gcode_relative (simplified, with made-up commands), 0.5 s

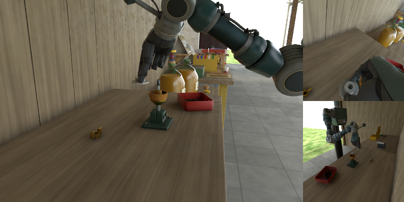R 602 -136 164, 26 17 -95, 57 -82 1, 16, tips 15 25 125, 15 68 126, 7 45 63, -10 43 56, -22 42 51. Camera 275 410 269, 46 -85 -26, -88 -48 1

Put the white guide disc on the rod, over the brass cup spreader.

G91 G1 X-10.2 Y-78.8 Z1.9 A-0.2 B0.0 C-4.7 S1.3
